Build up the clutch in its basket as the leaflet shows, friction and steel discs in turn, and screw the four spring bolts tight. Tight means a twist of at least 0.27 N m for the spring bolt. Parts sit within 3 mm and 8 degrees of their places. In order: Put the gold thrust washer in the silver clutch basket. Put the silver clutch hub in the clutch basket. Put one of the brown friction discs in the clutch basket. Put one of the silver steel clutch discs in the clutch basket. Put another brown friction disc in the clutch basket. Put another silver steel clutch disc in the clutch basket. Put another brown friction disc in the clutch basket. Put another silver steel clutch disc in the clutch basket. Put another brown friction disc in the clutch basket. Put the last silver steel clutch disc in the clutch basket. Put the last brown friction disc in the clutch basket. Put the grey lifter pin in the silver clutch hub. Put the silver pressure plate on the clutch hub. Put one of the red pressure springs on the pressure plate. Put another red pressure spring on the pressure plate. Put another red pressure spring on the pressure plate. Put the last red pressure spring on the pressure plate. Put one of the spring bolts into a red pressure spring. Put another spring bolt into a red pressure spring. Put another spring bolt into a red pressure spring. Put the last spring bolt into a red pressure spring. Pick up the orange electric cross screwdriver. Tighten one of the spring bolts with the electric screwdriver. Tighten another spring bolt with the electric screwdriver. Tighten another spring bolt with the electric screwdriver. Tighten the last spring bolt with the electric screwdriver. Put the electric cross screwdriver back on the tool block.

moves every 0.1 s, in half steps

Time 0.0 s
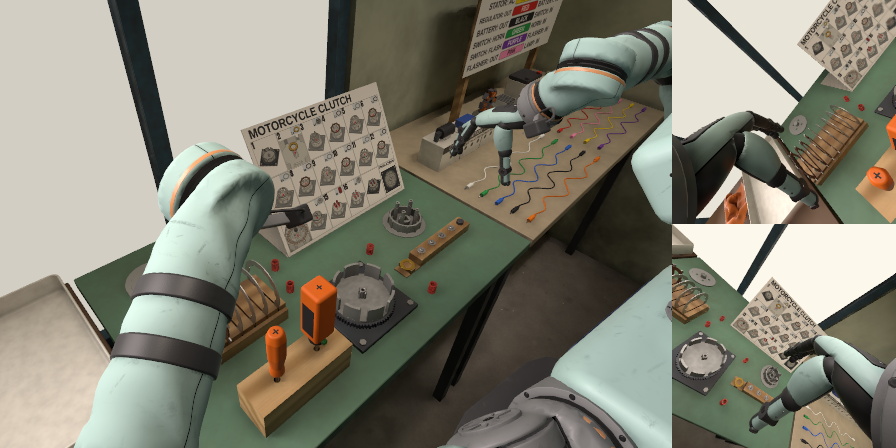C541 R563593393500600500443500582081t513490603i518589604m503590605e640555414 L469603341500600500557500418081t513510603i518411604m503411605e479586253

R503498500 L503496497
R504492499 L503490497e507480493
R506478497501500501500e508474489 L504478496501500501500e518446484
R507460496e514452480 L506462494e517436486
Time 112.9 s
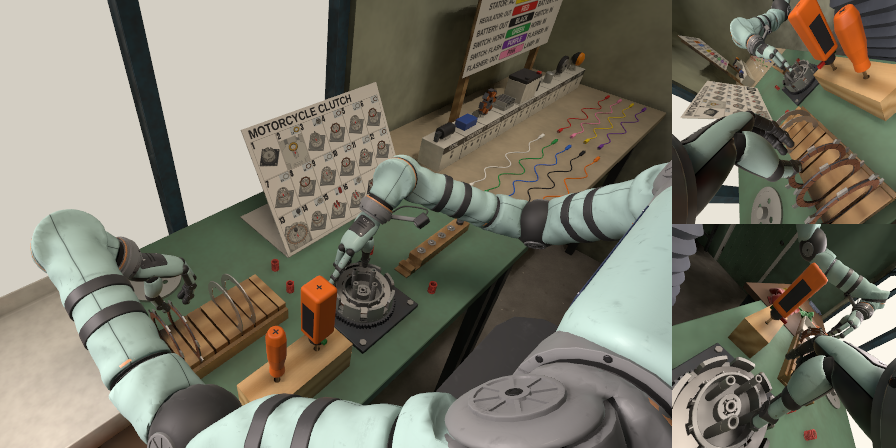C541 R516655390488599488429483432058t513491604i513587605m505536563e607632404 L444644360500600500428500431018t513476605i520446605m505446605e475612295

hold
L502496499500498500500
hold
hold
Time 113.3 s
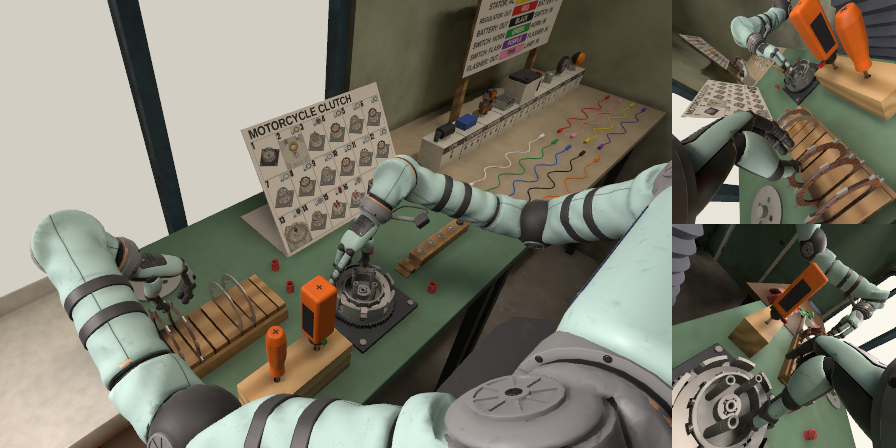C541 R516655391488599488429483432058t513491604i513587605m505536563e607632404 L444644360500600500428500430018t513476605i520446605m505446605e475612295

R503510500
R503524500
R500530500
R498532501
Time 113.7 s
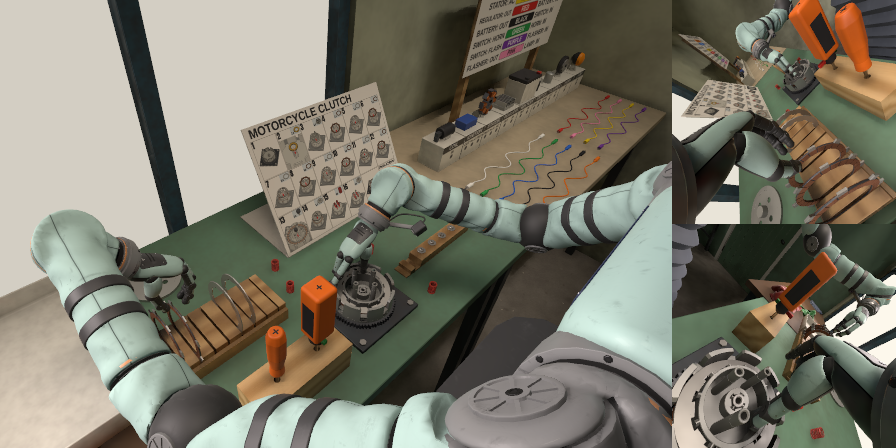C541 R516661391488599488429483432058t513491604i513587605m505536563e607633403 L444644360500600500428500430018t513476605i520446605m505446605e475612295

R495524504
R493512508
R493502510
R497496512
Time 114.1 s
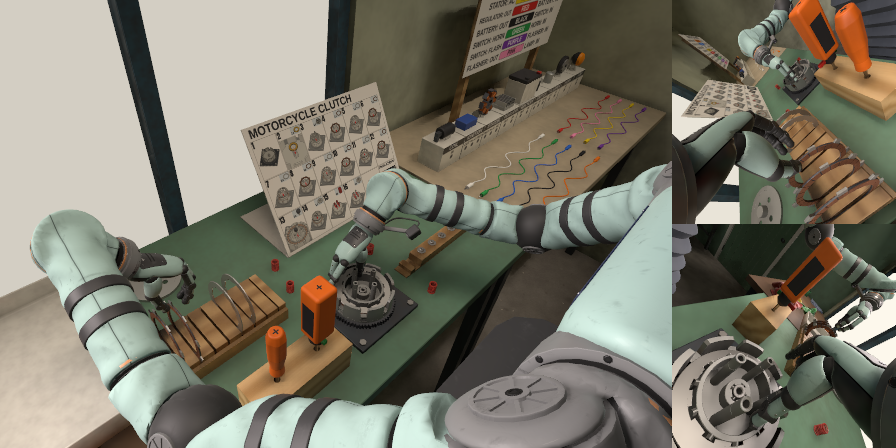C541 R514664393488599488429483432057t514492604i513587605m505536563e605633402 L444644360500600500428500430018t513476605i520446605m505446605e475612295

R500496513
R500494513
R498488511t495497499
R499480508t493495498
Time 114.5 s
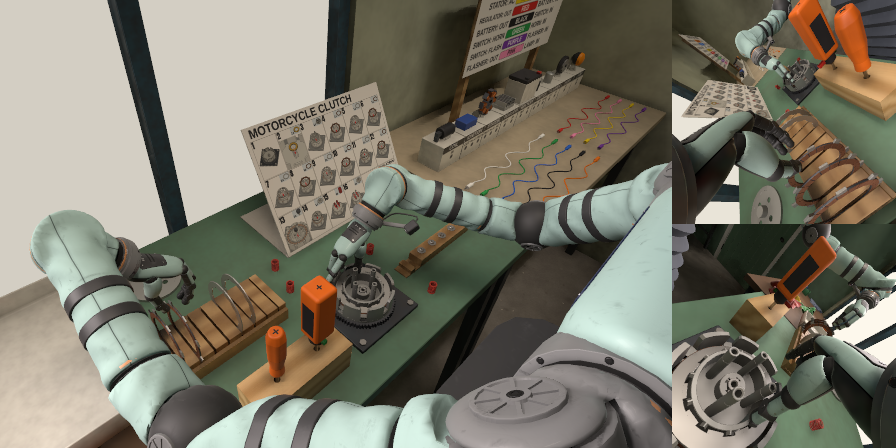C541 R514663395488599488429483432057t514492604i513587605m505536563e604632403 L444644360500600500428500430018t513476605i520446605m505446605e475612295

R502476503t497498499
R504476499
R503482498t501500500
R502490499
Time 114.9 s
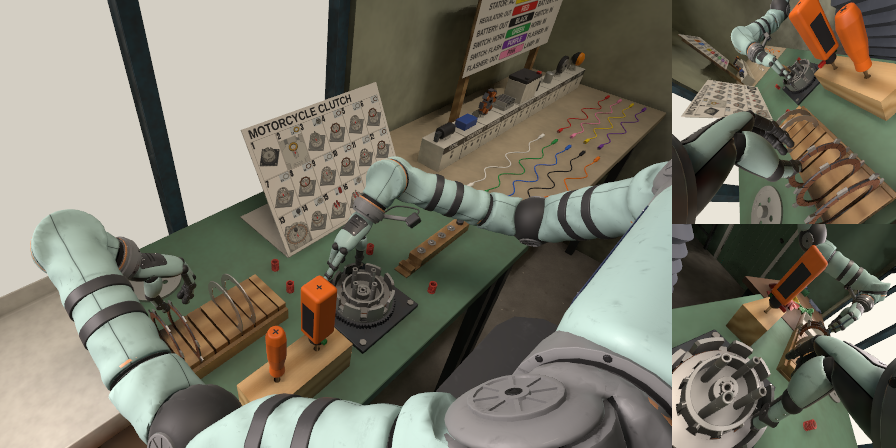C541 R514659395488599488429483432058t512491604i513587605m505536563e604631404 L444644360500600500428500430018t513476605i520446605m505446605e475612295

R502494499
hold
hold
L504508499
L506518501
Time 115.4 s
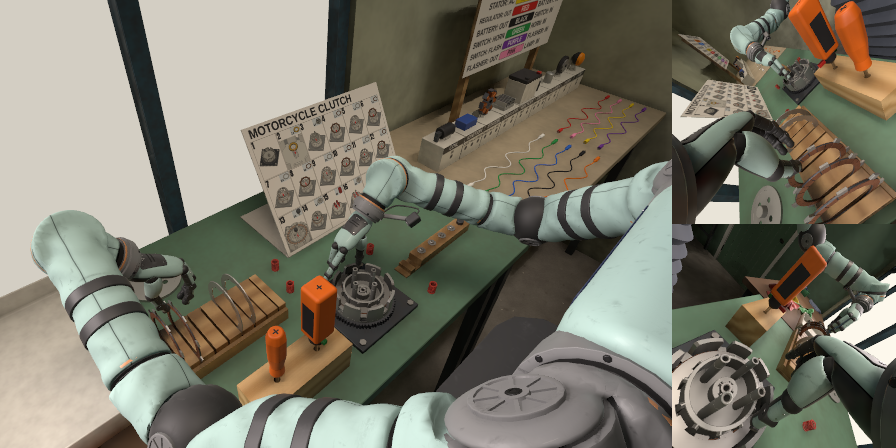C541 R514659395488599488429483432058t513491604i513587605m505536563e604630405 L444645360500600500428500430018t513476605i520446605m505446605e475613295

L504522502
L503522500
L502516499
L502508499
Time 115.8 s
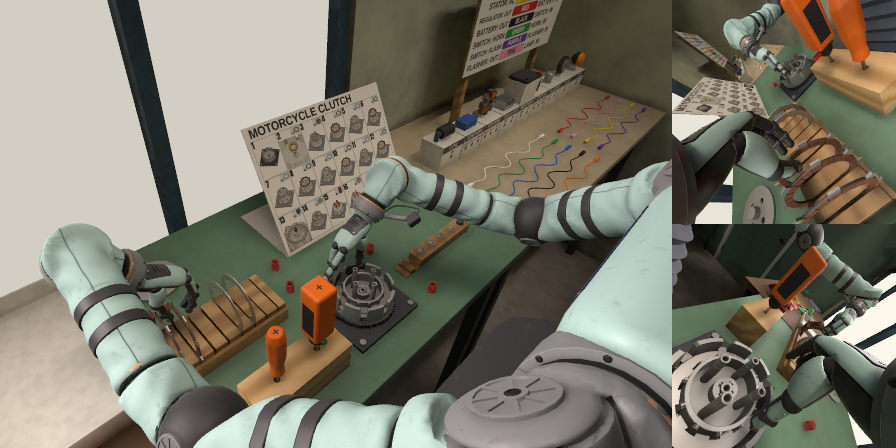C541 R514659395488599488429483432058t513491604i513587605m505536563e604630405 L444650361500600500428500430018t513476605i520446605m505446605e476614296

L503502498
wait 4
L503496500
hold
hold
Lt499497499i500501500m500502500
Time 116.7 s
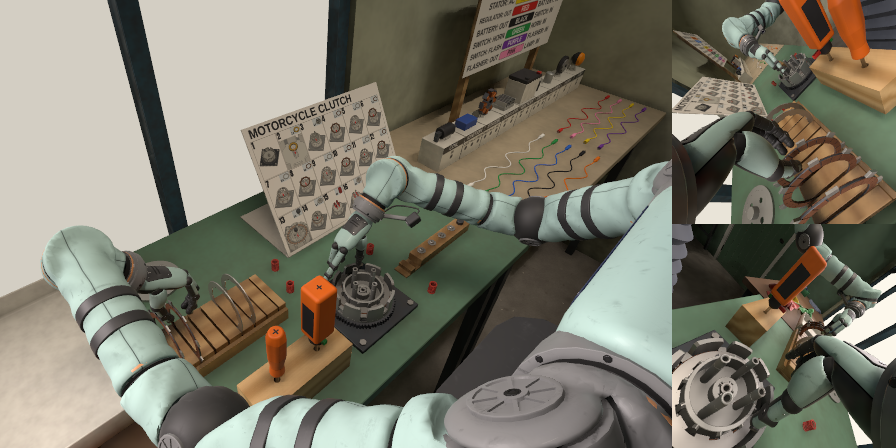C541 R514659395488599488429483432058t513491604i513587605m505536563e604630405 L445651361500600500428500430017t513476605i520446605m505446605e476615296

Lt499494499i500504500m500504500
Lt500495500
Li500504500m500505500
Lt500497500i500504500m500505500
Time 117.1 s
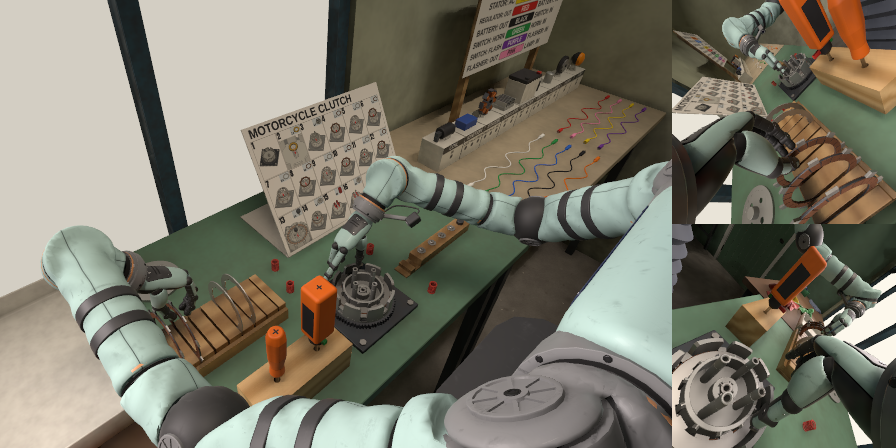C541 R514659395488599488429483432058t513491604i513587605m505536563e604630405 L445651361500600500428500430008t513471605i520450605m505451605e476615296

Lt500496500i500504500m500505500
Lt500495500i500504500m500505500
Li500504500m500505500
Lt500501500i500504500m501500500
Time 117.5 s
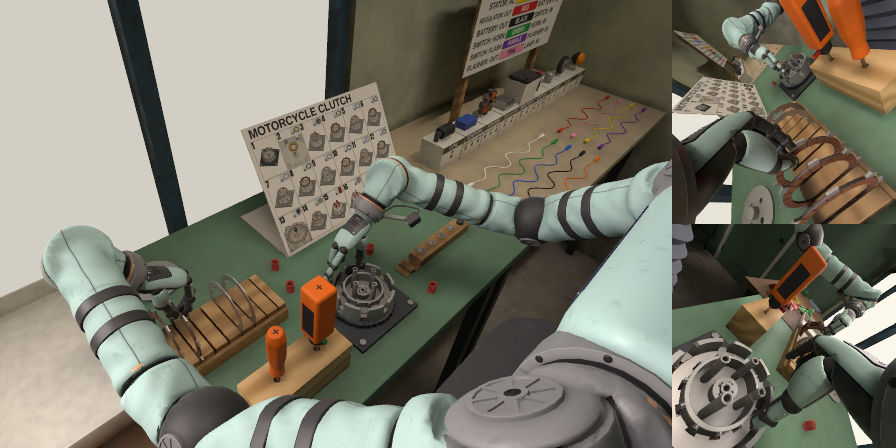C541 R514659395488599488429483432058t513491604i513587605m505536563e604630405 L445651361500600500428500430001t513468605i520454605m505455606e476615296

Li500505500m500499499
Lt501492497i499501499m500503498
Lt501485495i498503498m499507497
L503494500t502480493i498505497m499509497
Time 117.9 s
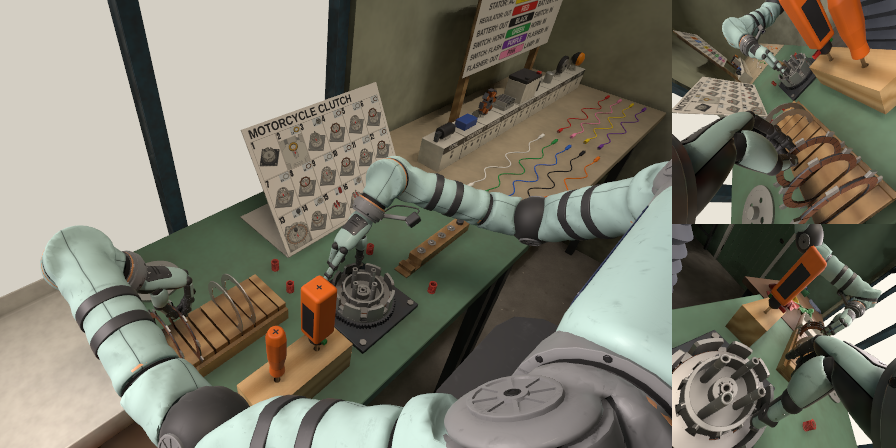C541 R514659395488599488429483432058t513491604i513587605m505536563e604630405 L445651361500600500428500430000t513466604i520455605m505455605e476615296

L504484499t502483493m499508496
L503472498t502484494m499509496
L502460499i498507497m500509495
L502452499
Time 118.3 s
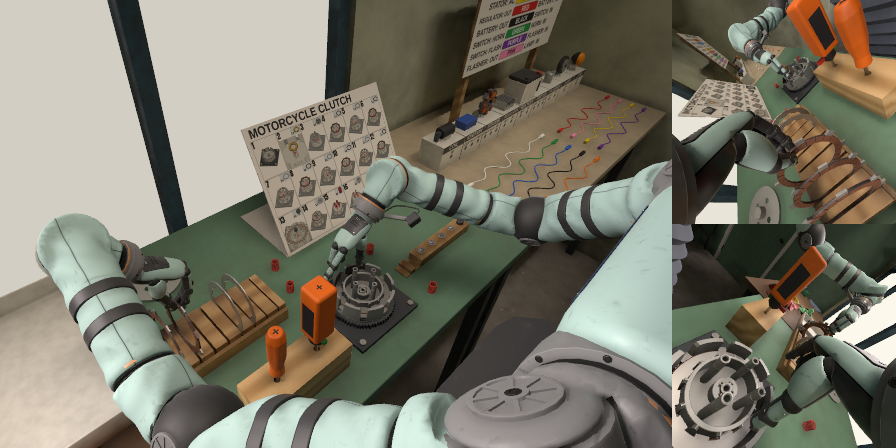C541 R514659395488599488429483432058t513491604i513587605m505536563e604630405 L445646361500600500428500430000t513466604i520455605m505455605e475613295

L503466498
hold
hold
hold
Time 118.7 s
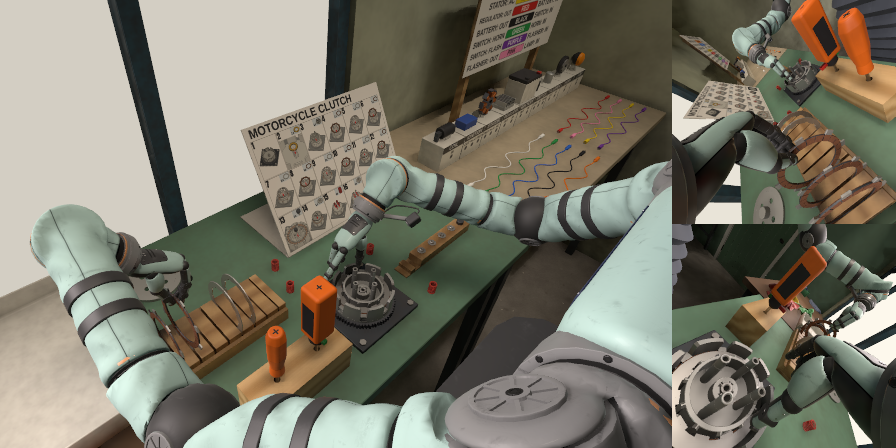C541 R514659395488599488429483432058t513491604i513587605m505536563e604630405 L445642361500600500428500430000t513466604i520455605m506456605e474612295

R503482500 L517480503500508507500
R508470504 L534464505502518516500
R530472520503498498500 L553450508502528523500
R553480541506496495500 L569442509504536529500
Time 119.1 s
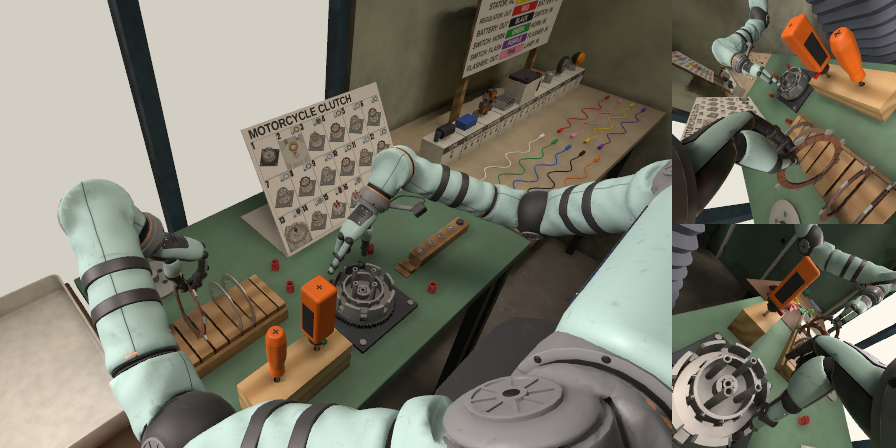C541 R518654399489599490429485431058t513491604i513587605m505536563e606629407 L452634362486599502419490443000t513466604i520455605m506456605e474612293

R565488554507494492500 L576438511504540532500
R571494559507494492500e545480527 L575438514502542533500e495484514
R571494559507494492500 L575442514502542533500e497482520
R570494558507494492500 L577450517504542532500
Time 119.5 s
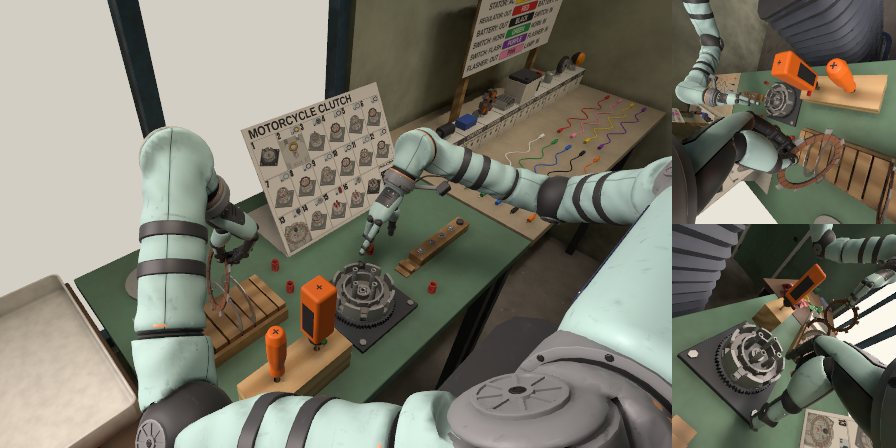C541 R533653412495600495432493427058t513491604i513587605m505536563e617624414 L468621366462592513410467470000t513466604i520455605m506456605e473609294

R570496558507496492500 L582468524503544530500
R566496556508496491500 L587488530503544530500
R549496539505496494500 L589508536505542531500e522508543
R528496521502498496500 L589524536506544528500e532522543
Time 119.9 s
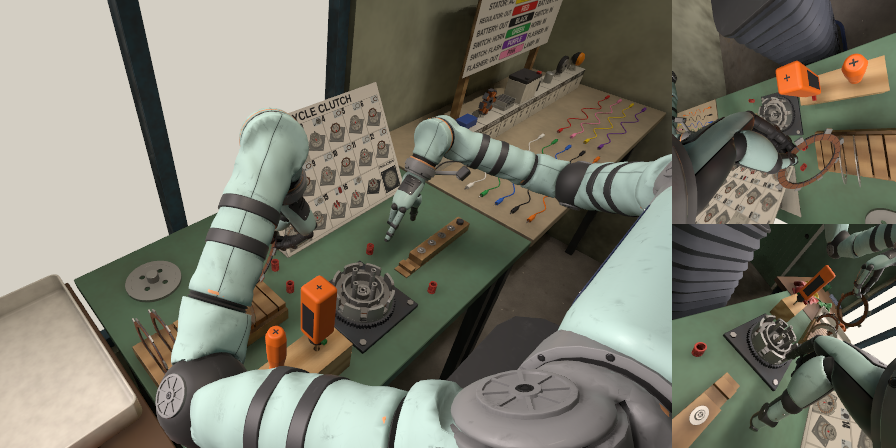C541 R545653423499600499434499425058t513491604i513587605m505536563e626619418 L487621374448580530416446498000t513466604i520455605m506456605e475608302

R514496509 L583534528506544528500
R505496504502498499500 L576538519509544528500t500485494i499506498m498509495e538538524
L568538507509544528500e532536509
L564540500509544528500
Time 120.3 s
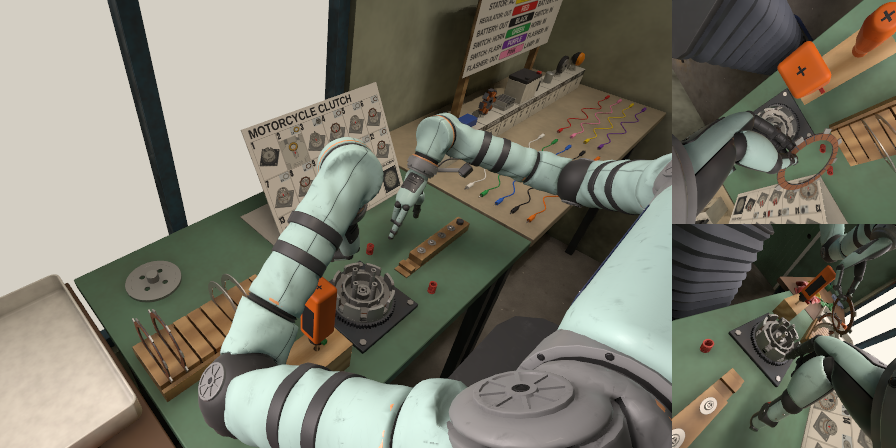C541 R547653424500600500434500424058t513491604i513587605m505536563e627617419 L503629379446565553434428521000t513466604i520454605m506456605e483615307

L563540498509544528500
L563540501509544528500
L561540502507544530500
L560538500507542530500
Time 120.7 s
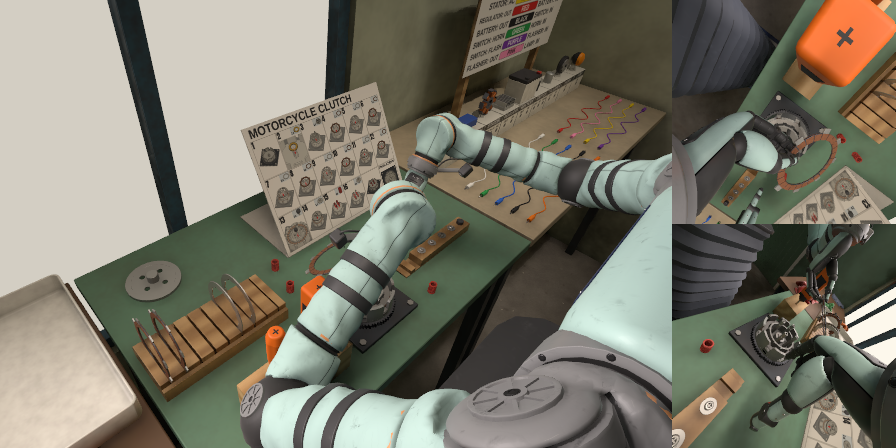C541 R547653424500600500434500425058t513491604i513587605m505536563e627617419 L517638381454550573462414535000t513466604i520454605m505456605e493627306

L560538500509542528500
L559542499509542526500
L543548498507532520500
L526552498505520514500e504514482
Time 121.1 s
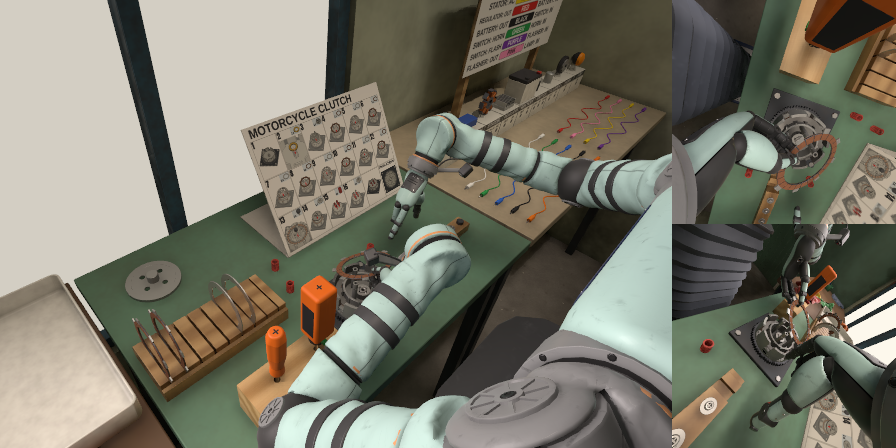C541 R547653424500600500434500425058t513491604i513587605m505536563e627617419 L529649382468539586487408537000t513466604i520454605m505456605e497632304

L512544499502510506500
L503532498
L498518497
L498506497
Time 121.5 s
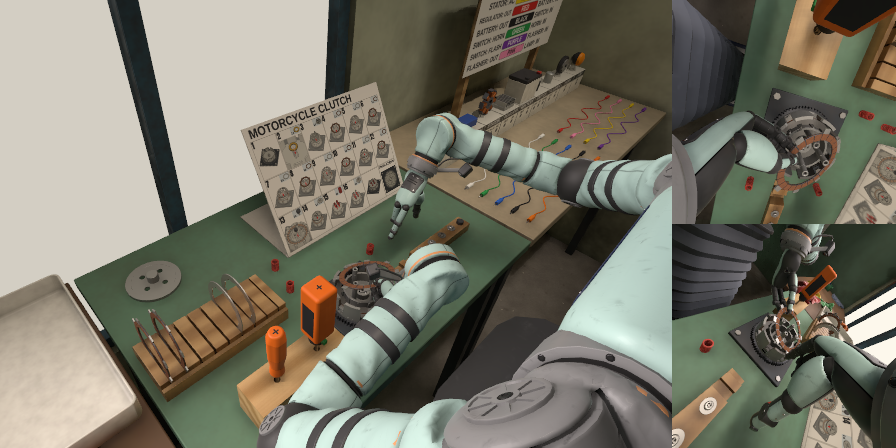C541 R547653424500600500434500425058t513491604i513587605m505536563e627617419 L530655382470538587490408537000t513466604i520454605m505456605e497634301

hold
L500498497
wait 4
L498496497
R499496496 L496498495
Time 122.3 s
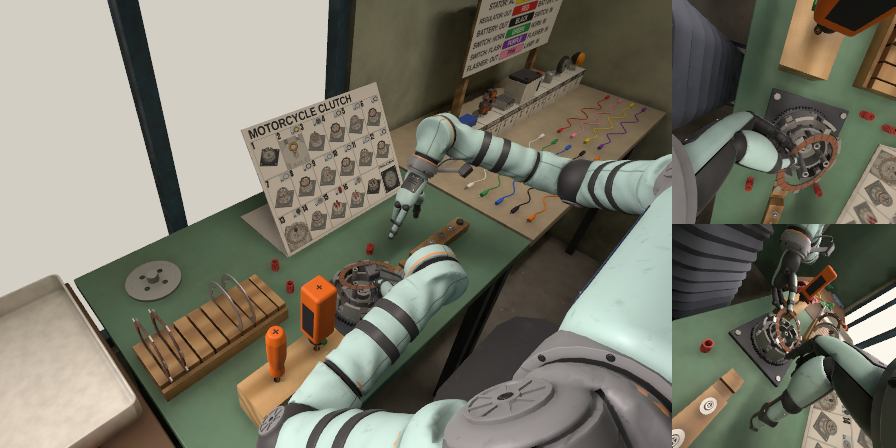C541 R547653424500600500434500425058t513491604i513587605m505536563e627617419 L529655382470538587490408537000t513466604i520454605m505456605e497634301

hold
hold
L500496497
hold
L500500497500498507500
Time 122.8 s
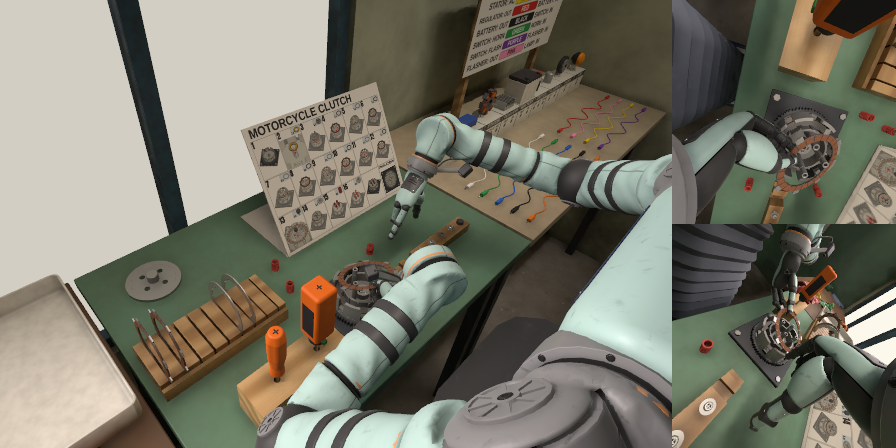C541 R547652424500600500434500425058t513491604i513587605m505536563e627617419 L529656382469538587490407537000t513466604i520454605m505456605e497633301

L501504494499496518500
L501504494499496518500
hold
L500502497t499486494
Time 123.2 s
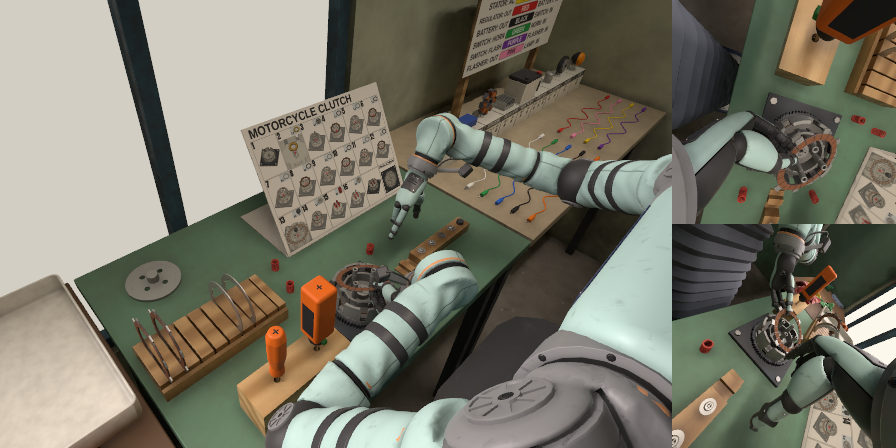C541 R547652424500600500434500425058t513491604i513587605m505536563e627617419 L529657381464535586499407537000t513466604i520454605m505456605e499634302

L500508497
L500510497
L500508500
L500506500
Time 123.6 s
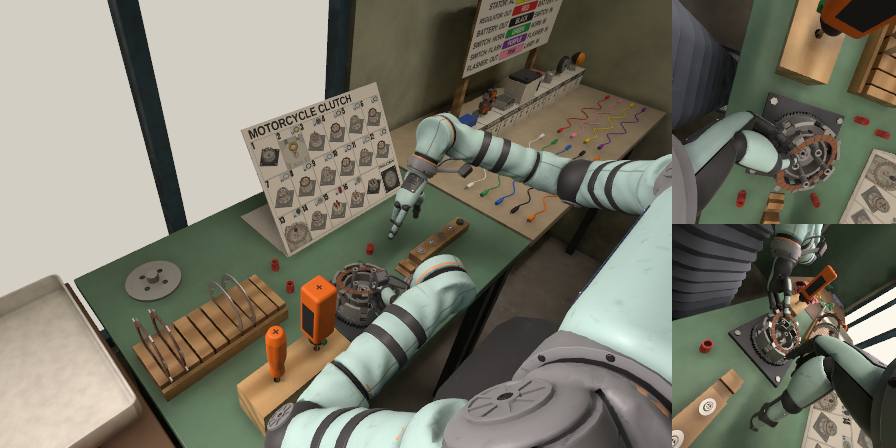C541 R547652424500600500434500425058t513491604i513587605m505536563e627617419 L529659382464535586499407537000t513466604i520455605m505456605e499634302

L500506497
L500504497
L499502498
hold
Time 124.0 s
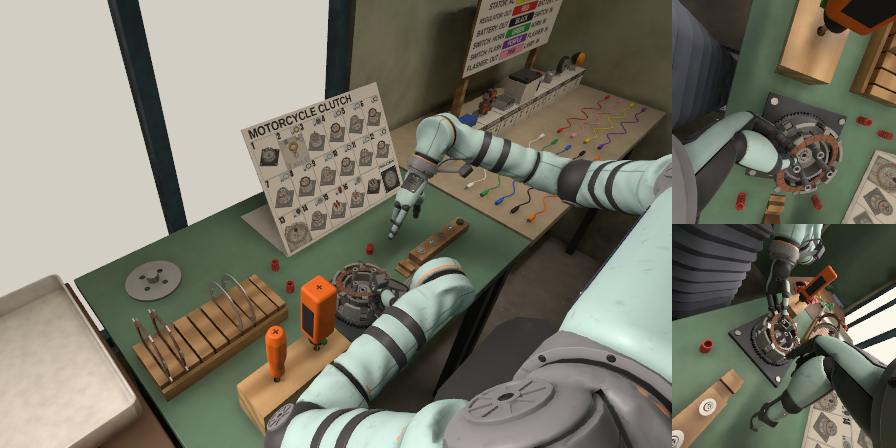C541 R547652424500600500434500425058t513491604i513587605m505536563e627617419 L529661382464535586498407537000t513466604i520455605m505456605e499634302

hold
Lt500489496i499505498m499507497
Lt500496499i500502499m500502499
Lt500501500i500499500m500499500
Lt500501500i500498500
Lt500502500i500498500m500498500
Lt500502500i500497500m500497500
Lt500505499i500494500m500493500
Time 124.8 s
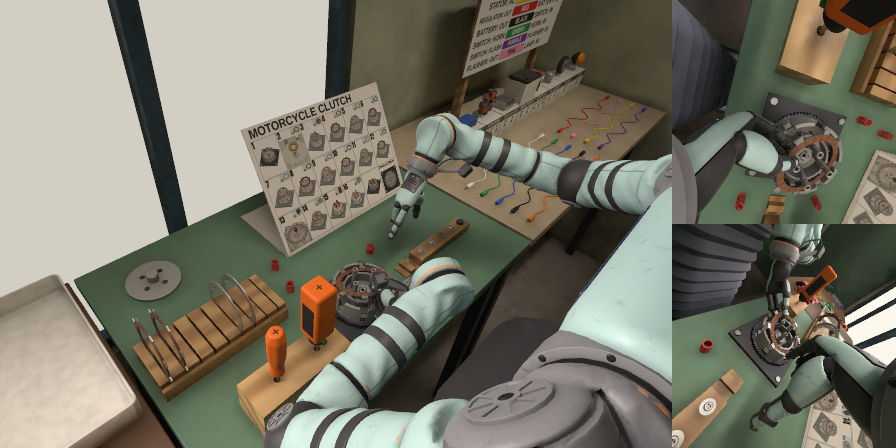C541 R547652424500600500434500425058t513491604i513587605m505536563e627617419 L529661382464535586498407537003t513469605i520452605m505455604e499634302

L500498497t500507499i500494500m500489500
Lt500506500m500487501
Lm500486502
L503500490i500499500m500485503
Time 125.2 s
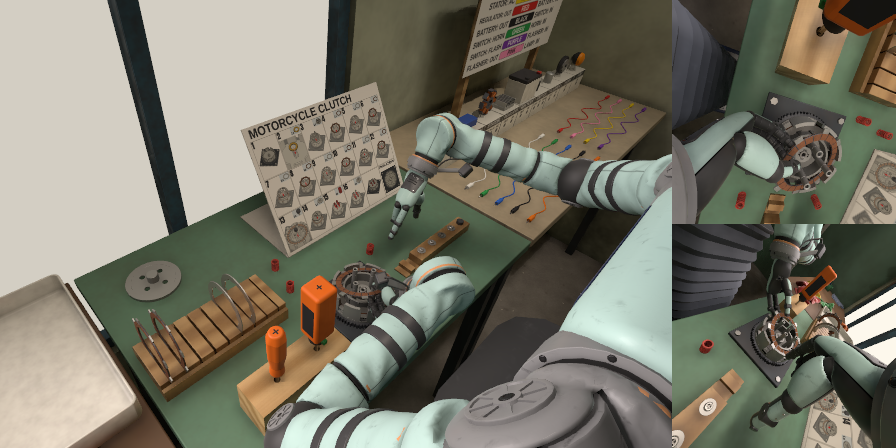C541 R547652424500600500434500425058t513491604i513587605m505536563e627617419 L529660382464535586498407537013t513475604i520446605m505453602e499634302

R499498498 L515490457m500484504
L524478425m500484504
L522464436m500498502
L513460463m500506500
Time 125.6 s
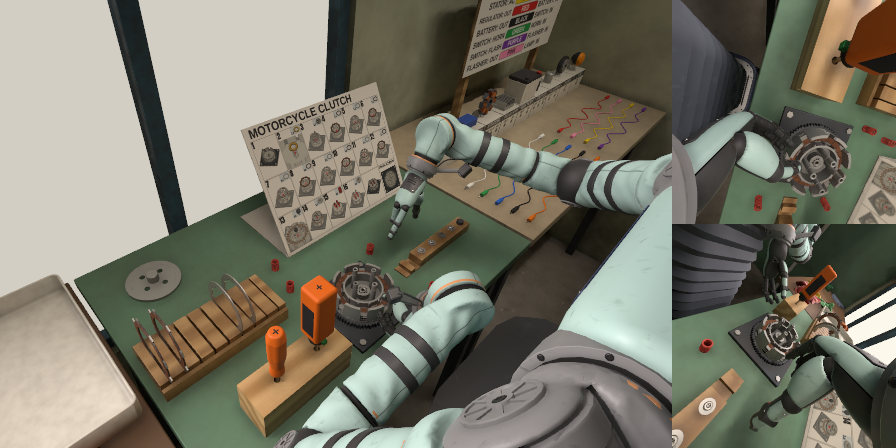C541 R546653424500600500434500425058t513491604i513587605m505536563e627618419 L533656370464535586498407537022t513476605i520446605m505437606e501639295

L505472484m500508499
hold
Lm500503500
hold
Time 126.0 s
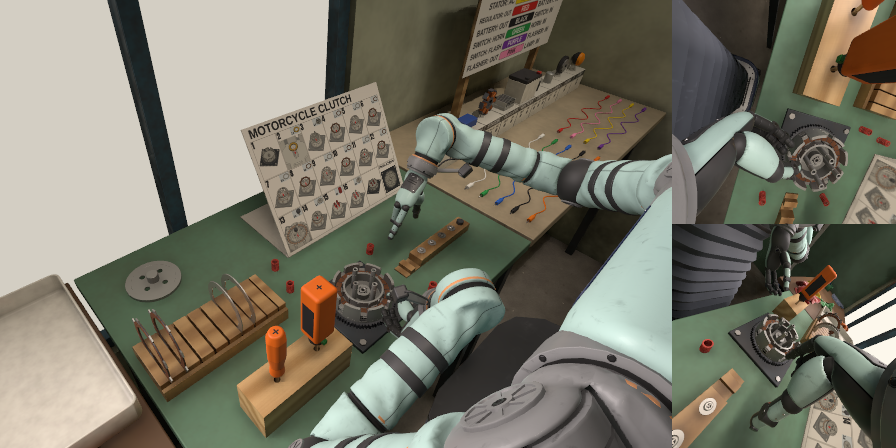C541 R547653424500600500434500425058t513491604i513587605m505536563e627617419 L534653369464535586498407537018t513476605i520446605m505445605e503640294

L499494498500498500500
L482484503500490493500
L460472513501480484500
L438456521501470474500
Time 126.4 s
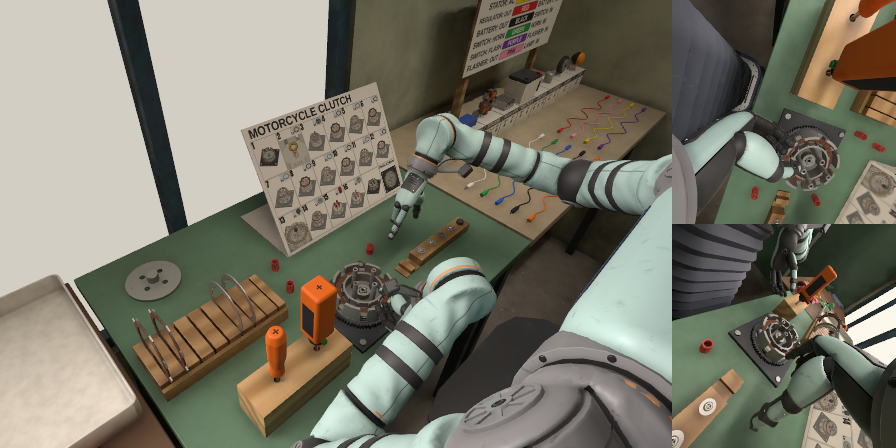C541 R547653424500600500434500425058t513491604i513587605m505536563e627617419 L529650370459538583490408537018t513476605i520446605m505446606e504640295

L422446525499462468500e498492521
L419446525501458467500e475472533
L423448524501458467500e439448535
L430452520499460466500e423432530
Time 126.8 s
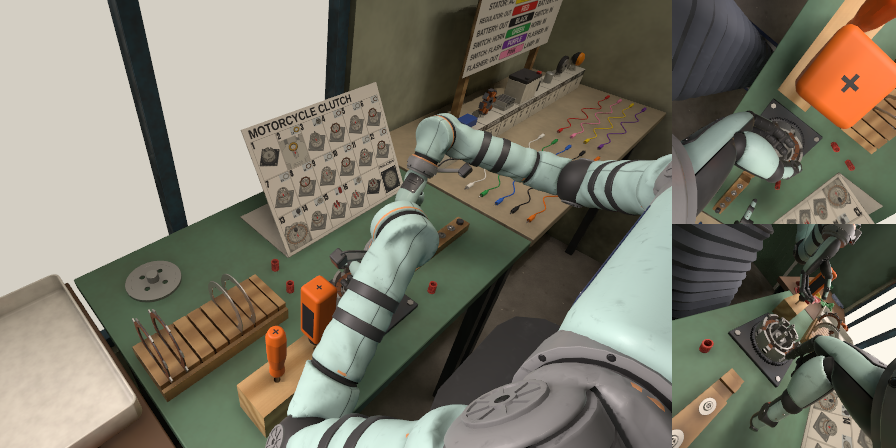C541 R547653424500600500434500425058t513491604i513587605m505536563e627617419 L511639376447550569456415529018t513476605i520446605m505446606e498634301

L436458515499460466500e437438519
L446468508498460467500e461456511
L455474503497460465500e475470506
L463480500497460465500e480478503
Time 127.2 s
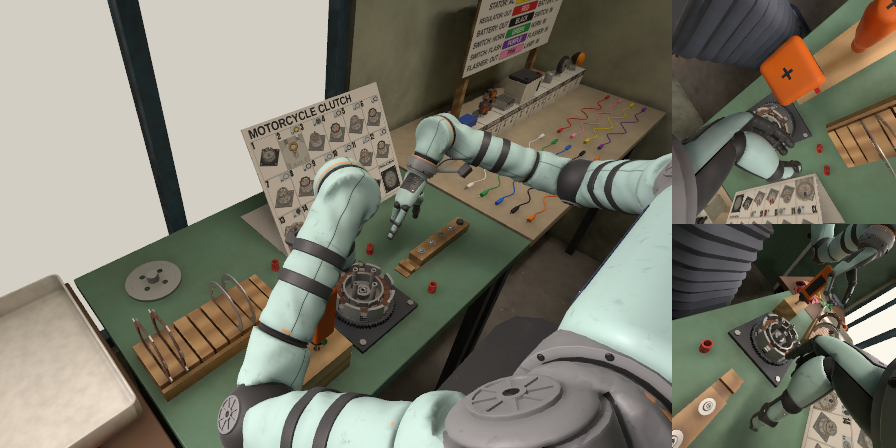C541 R546653424500600500434500425058t513491604i513587605m505536563e627617419 L499633378444566550429431512018t513476605i520446605m505446606e487623304

L469486498497460465500e484484499
L469490495495460464500e486488495
L468492494495460464500e488492494
L465496496497460465500
